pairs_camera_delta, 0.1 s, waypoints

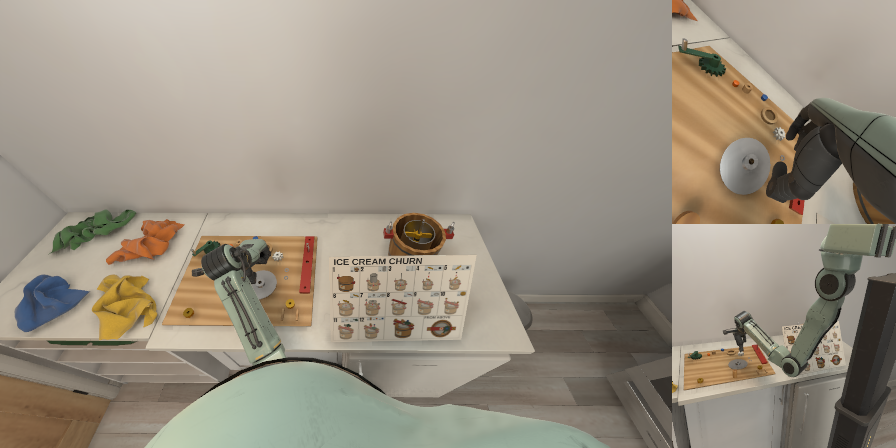R -262 148 862, 11 65 75, 1 -76 65, 27, tips 22 24 128, 22 88 130, 8 53 89, -13 48 80. Base. Head -25 49. Camera 872, 0 -66 -75

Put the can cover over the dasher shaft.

position x=-10 y=+47 z=+51 rotation rx=+0.2 ry=-0.3 rz=+0.8 grip=-1 thumb thumb_x=+0 thumb_y=+0 thumb_z=+0 index index_x=+0 index_y=+0 index_z=+0 middle middle_x=+0 middle_y=+0 middle_z=+0 ring ring_x=+0 ring_y=+0 ring_z=+0 | base forward=+1 left=+0 turn_left=+0.0 | head pan=+0.9 tilt=+0.0
